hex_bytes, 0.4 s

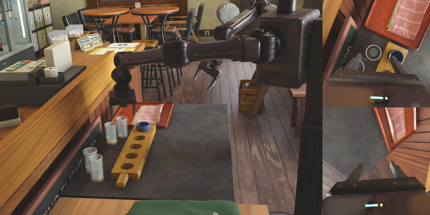R 181 589 1884, -43 87 26, -75 -50 44, 80. L -199 623 1593, -7 93 37, 98 0 19, 86. Base. Camera 744, -2 35 94, 100 5 0

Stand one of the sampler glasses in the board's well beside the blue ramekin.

80080080080080080044D7F778E8367D180285636D800800800
